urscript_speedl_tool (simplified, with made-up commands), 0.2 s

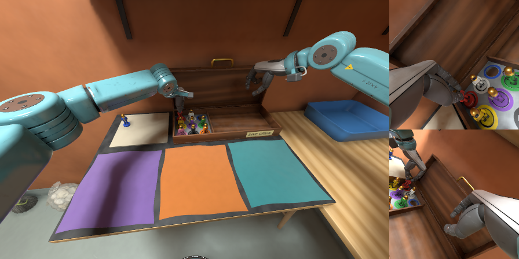R 218 227 471, -16 95 25, -52 -30 80, 11, tips 15 28 124, 16 65 125, 7 44 74. L -67 342 513, 1 100 9, -13 9 -99, 5, tips 15 -34 124, 21 -52 125, 4 -56 126. Base. Head -3 43. Camera 426, 0 68 73, 100 0 0

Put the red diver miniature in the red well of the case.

right: speedl(in_tool([0.000, 0.000, 0.000, 0.00, 0.00, 0.00]), a=5)
right: rq_move(226)
right: set_thumb([0.000, 0.000, 0.000])
right: set_index([0.000, 0.000, 0.000])
right: set_middle([0.000, 0.000, 0.000])
left: speedl(in_tool([0.005, -0.002, 0.007, 0.09, -0.01, 0.00]), a=5)
left: rq_move(255)
left: set_thumb([0.000, 0.000, 0.000])
left: set_index([0.000, 0.000, 0.000])
left: set_middle([0.000, 0.000, 0.000])
set_base([0.000, 0.000, 0.00])
set_head([0.00, 0.00])
